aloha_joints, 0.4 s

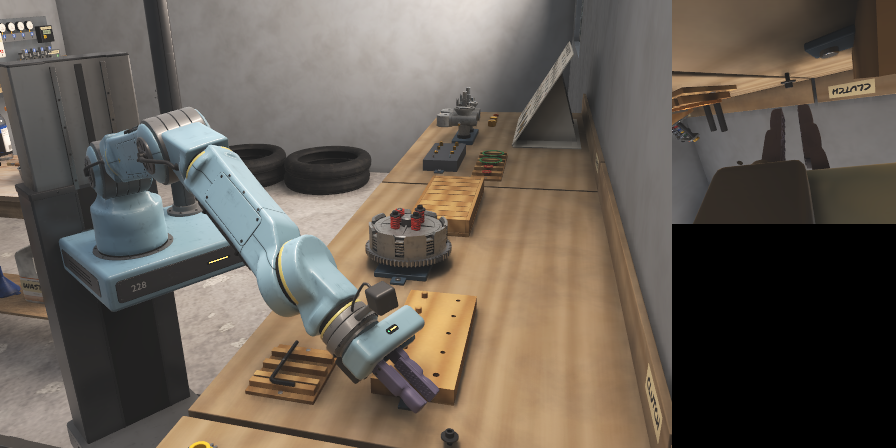R joints 8 69 8 48 51 12 110, 921 -32 50, 85 14 -51, -16 99 0, 15. Torso joints 482. Base. Camera 1305 -438 460, -73 59 -35, 64 77 -5
[0.132, 1.200, 0.136, 0.834, 0.894, 0.202, 1.919, 0.20, 0.482, 0.000, 0.000, 0.000]

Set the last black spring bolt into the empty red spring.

[0.085, 1.266, 0.029, 0.709, 0.875, 0.270, 1.998, 0.20, 0.482, 0.000, 0.000, 0.000]
